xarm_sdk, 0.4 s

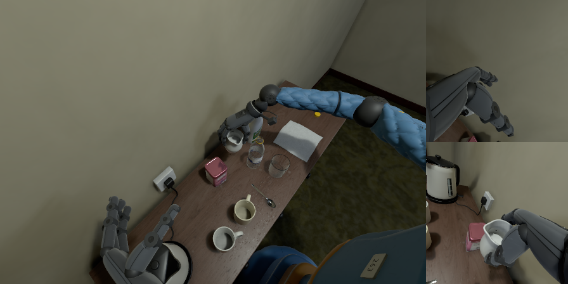R 611 -194 219, -10 20 -97, 73 68 6, 61, tips 17 8 124, 27 84 125, 6 87 125, -15 79 121. L 527 195 525, 53 -85 -2, -83 -52 22, 96, tips 17 13 122, 29 -106 124, 6 -107 125, -18 -107 121. Camera 359 180 888, 39 -39 -83, -75 -67 -3
right.set_servo_cartesian([611.4, -193.7, 219.4, 176.2, -12.7, 133.9])
right.set_gripper_position(538)
right.move_thumb(17.4, 8.2, 123.7)
right.move_index(26.9, 83.6, 124.9)
right.move_middle(5.6, 87.2, 124.5)
right.move_ring(-15.5, 79.2, 121.0)
left.set_servo_cartesian([527.3, 194.7, 524.7, 94.4, -77.0, 27.4])
left.set_gripper_position(850)
left.move_thumb(16.8, 12.6, 122.0)
left.move_index(29.1, -105.9, 123.5)
left.move_middle(5.6, -106.9, 124.6)
left.move_ring(-18.0, -107.0, 121.0)

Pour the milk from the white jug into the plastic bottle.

right.set_servo_cartesian([612.5, -234.7, 225.2, 174.4, -3.7, 146.4])
right.set_gripper_position(407)
right.move_thumb(21.0, 41.1, 117.7)
right.move_index(24.9, 62.7, 122.0)
right.move_middle(5.6, 74.5, 122.6)
right.move_ring(-15.6, 78.9, 121.0)
left.set_servo_cartesian([527.1, 194.8, 524.7, 94.3, -77.1, 27.6])
